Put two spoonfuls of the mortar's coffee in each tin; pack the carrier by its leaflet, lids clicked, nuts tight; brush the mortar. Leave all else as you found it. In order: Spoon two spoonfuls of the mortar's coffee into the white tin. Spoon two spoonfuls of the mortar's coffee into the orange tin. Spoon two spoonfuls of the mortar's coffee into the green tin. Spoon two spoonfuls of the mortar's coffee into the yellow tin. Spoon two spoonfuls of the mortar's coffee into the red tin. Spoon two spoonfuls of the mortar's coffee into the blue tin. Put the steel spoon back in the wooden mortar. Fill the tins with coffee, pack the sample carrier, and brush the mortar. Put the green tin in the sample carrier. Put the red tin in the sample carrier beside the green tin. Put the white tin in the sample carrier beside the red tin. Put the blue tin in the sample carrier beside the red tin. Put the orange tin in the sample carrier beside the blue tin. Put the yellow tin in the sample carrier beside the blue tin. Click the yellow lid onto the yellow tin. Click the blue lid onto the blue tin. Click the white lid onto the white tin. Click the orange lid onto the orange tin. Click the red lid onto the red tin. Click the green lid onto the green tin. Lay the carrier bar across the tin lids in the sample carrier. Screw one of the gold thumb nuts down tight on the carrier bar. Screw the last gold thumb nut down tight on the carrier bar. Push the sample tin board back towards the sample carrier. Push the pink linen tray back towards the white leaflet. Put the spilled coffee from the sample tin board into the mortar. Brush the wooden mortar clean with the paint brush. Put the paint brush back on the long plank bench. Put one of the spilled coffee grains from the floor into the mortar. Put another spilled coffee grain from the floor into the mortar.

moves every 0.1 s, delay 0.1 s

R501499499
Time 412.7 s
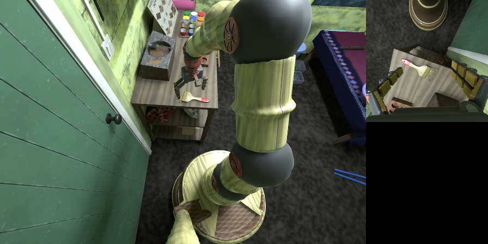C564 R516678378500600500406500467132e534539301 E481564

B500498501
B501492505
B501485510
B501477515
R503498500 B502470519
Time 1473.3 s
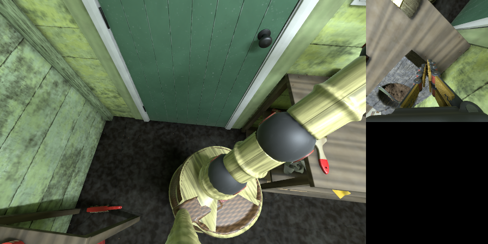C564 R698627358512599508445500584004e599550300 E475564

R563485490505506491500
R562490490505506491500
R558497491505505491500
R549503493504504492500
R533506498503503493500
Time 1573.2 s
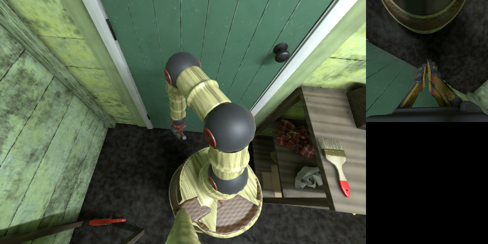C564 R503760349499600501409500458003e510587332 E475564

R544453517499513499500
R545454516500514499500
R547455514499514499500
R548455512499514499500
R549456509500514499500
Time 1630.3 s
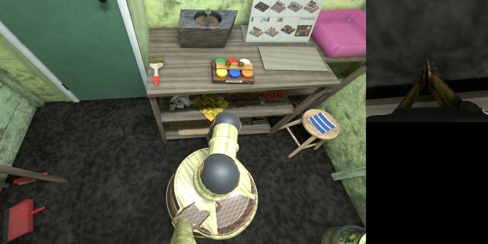C562 R569869382500600502400500499003e556703341 E465562

hold
hold
hold
hold
hold
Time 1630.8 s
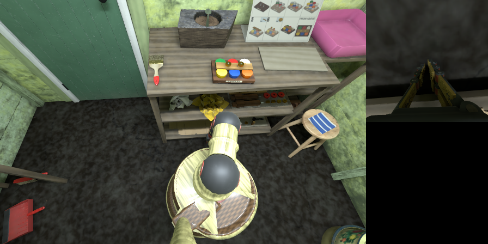C562 R569868382500600502400500498023e556703342 E465562

hold
R500498499
R500496499
R501495505
R503496512
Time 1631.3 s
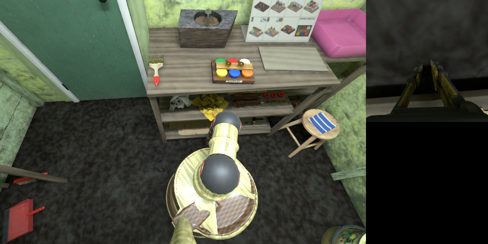C562 R569868382500600502400500499028e556702342 E465562

R503500511
R501503505
R500503500
hold
hold
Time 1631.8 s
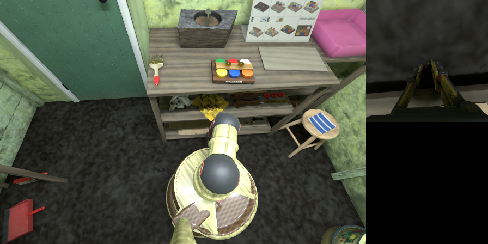C562 R570868386500600502400500499028e556704343 E465562

R500499499
R499497499501501500500
R499496498501508500500
R500497497501513500500
R500500498500510500500
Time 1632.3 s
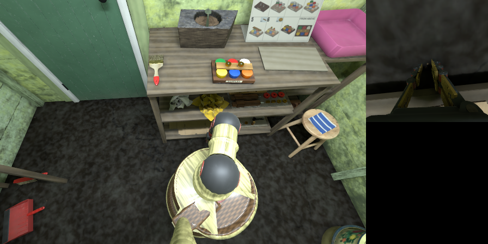C562 R569868385500600503400500506028e557703342 E465562

R500503500
R500502501
hold
hold
R500499501
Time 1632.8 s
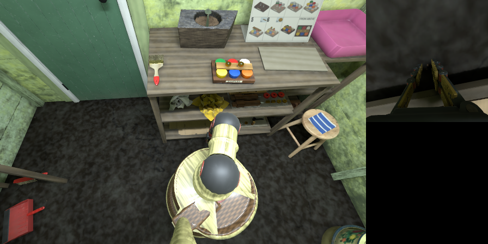C562 R570868385500600501401500512028e556704343 E465562

R500497501
R500496501
R500497500
R500500500
R500503500
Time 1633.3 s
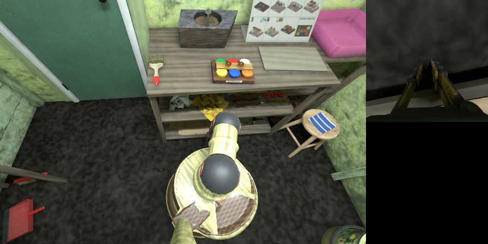C562 R570868385500600502401500512028e556703343 E465562

R500502500
hold
hold
R500502500501500500490
R500502500501500500490
R500502500501500500490
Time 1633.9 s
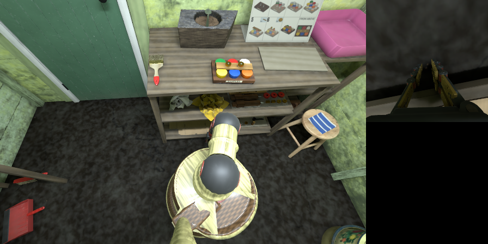C562 R570868385500600502401499512028e557704343 E465562

hold
hold
R499502499501500500490
R500501499501500500491
R500501499501500500491
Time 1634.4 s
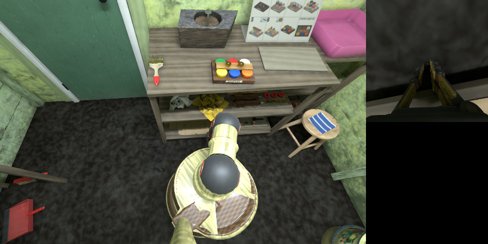C562 R570868385500600502401499513018e557704343 E465562

R500501499501500500491
hold
hold
R500501499500499499495
R500500499
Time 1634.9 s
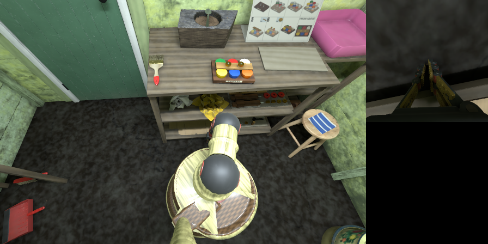C562 R570869385499600502401499513008e556704343 E465562

hold
hold
hold
hold
R500498500500500500500
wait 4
R500492497501500500500
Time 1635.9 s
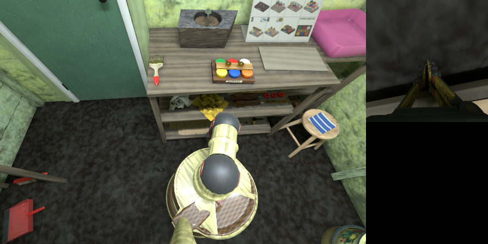C562 R569869385500600502401500512004e556704342 E465562

R500485494501501500500
R498475487501504500500
R494468479500508499500
R493461476500508499500
R492456476500506500500
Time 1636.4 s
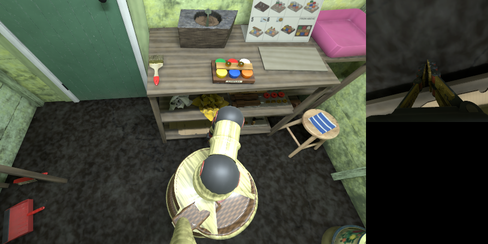C562 R568857378501600504402500520004e557685346 E465562

R492452477499503501500
R492450478498500501500
R493447479497499501500
R493446479
R492444481
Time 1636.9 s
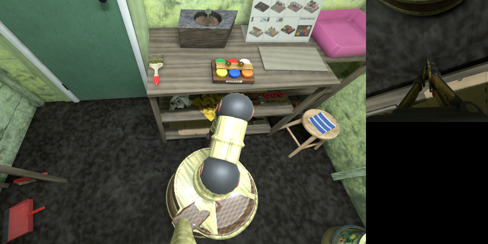C562 R564830366501600503403500523004e557655347 E465562

R492442483498499500500
R493440487
R493438491498498501500
R493436494
R493435496498498501500
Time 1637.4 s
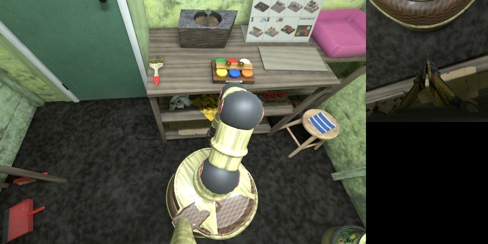C562 R560798359500600502402500521004e555622343 E465562

R493434497
R493434497499498500500
R494435497499498500500
R494435497
R493436497499498501500
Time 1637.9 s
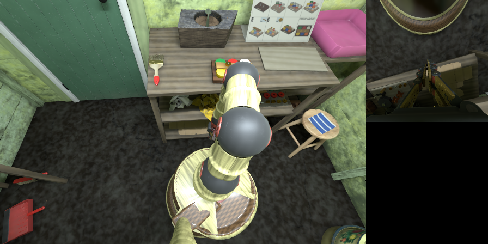C562 R556763358501600501402500518004e549589332 E465562

R493439499
R494443499499498500500
R494441500498498500500
R493437500498498500500
R493434501499498501500
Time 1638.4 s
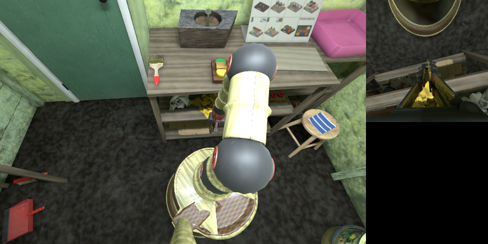C562 R553730357501600501401500515004e543563313 E465562

R493434502499498501500
R493434502499498500500
R493434502499498500500
R493433502499498501500
R493433502499498501500
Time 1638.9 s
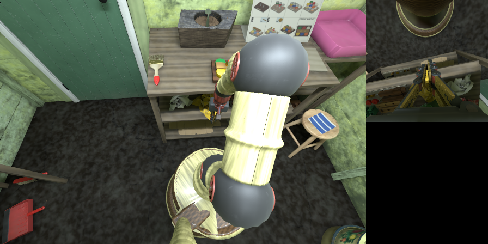C562 R549695359501600502401500511004e537545288 E465562

R493435505499498500500
R493437508498497500500
R493440516
R492443524499498501500
R492447534499498501500
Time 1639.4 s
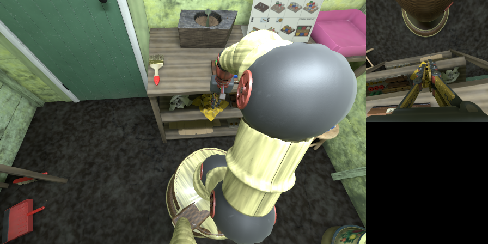C562 R546662364501600501400501507004e535538275 E465562

R493451541499498501500
R493454546500497500500
R492454547500497500500
R492455548500498500500
R493458549501498501500
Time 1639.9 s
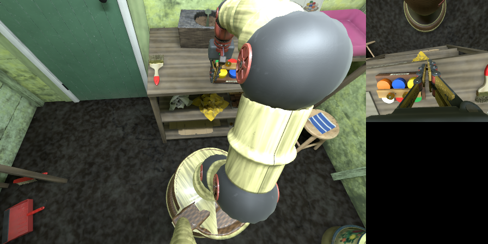C562 R541637387501600500400501503004e536536289 E465562

R493464552503498501500
R493471554505498500500
R494480558507499500500
R494487562509499500500
R495493564510499500500
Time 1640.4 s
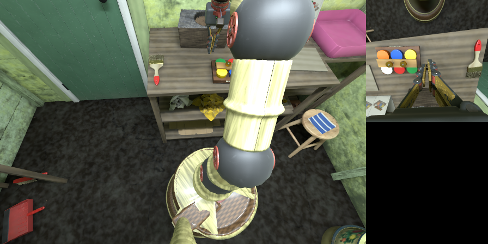C562 R538622417500600507400500500004e535540310 E465562

R495496565511499500500
R495497565512499501500
R495497565512500501500
R495497565512500500500
R495497565512499500500
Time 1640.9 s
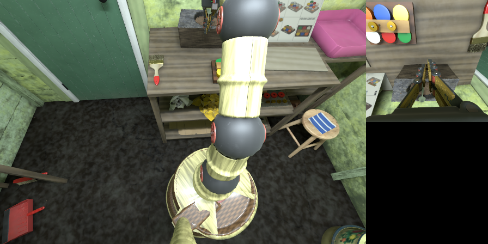C562 R536621452499597525400500499004e535550332 E465562

R495497566512499500500
R496497565512499500500
R496499560512500500500
R496502551511500500500
R497507531
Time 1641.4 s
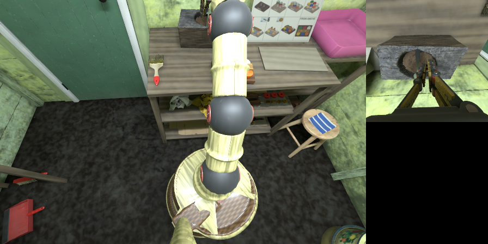C562 R534622485499591542400500498004e534567352 E465562

R498512512504500500500
R499508501
hold
hold
hold
